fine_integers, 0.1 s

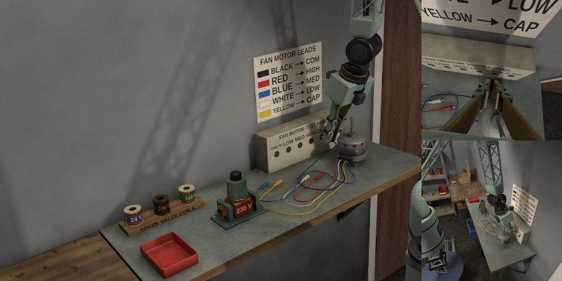R 684 -287 84, 39 1 -92, 0 -100 -1, 11. Base. Camera -372 822 697, 80 -48 -37, -54 -83 -10
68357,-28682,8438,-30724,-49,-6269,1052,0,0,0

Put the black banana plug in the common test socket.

68460,-29256,8238,-30801,-27,-6302,0,5,-21,0
